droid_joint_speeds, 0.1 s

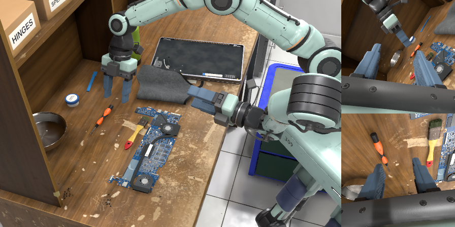R joints 23 37 -20 69 24 57 -92, 456 -468 92, 27 22 -94, -64 77 -1, 50. L joints -33 62 17 125 -9 -79 79, 285 -289 160, 57 -82 0, -31 -21 -93, 60. Torso joints 324. Camera 716 441 925, -31 -64 -70, -90 44 -1

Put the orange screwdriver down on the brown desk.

[-0.02, -0.03, -0.02, 0.06, 0.00, -0.02, 0.00, 0.47, -0.02, -0.01, -0.03, 0.00, 0.00, -0.01, 0.03, 0.36, 0.001]
